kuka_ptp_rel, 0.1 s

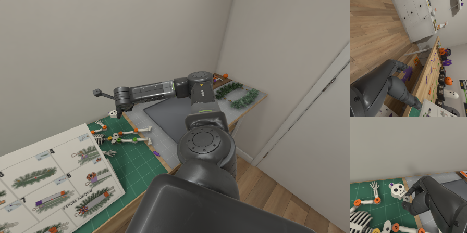R joints 73 79 -81 108 42 -71 113, 488 -472 91, 33 15 -93, 41 -91 0, 7, tips 18 30 124, 16 59 126, 6 45 62, -10 43 56, -22 42 51. L joints -19 33 38 111 21 -44 137, 403 608 102, 100 0 -6, 3 -82 57, 96, tips 15 12 123, 21 -106 124, 4 -106 125, -13 -107 122, -28 -104 102. Torso joints 317. Base. Head -69 41. Camera 31 -79 554, 25 -70 -66, -93 -36 2

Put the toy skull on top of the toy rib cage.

R: PTP_REL {A1 -0.03, A2 -2.82, A3 0.57, A4 -2.31, A5 0.31, A6 1.25, A7 -2.35}
R: GRIP(0.0)
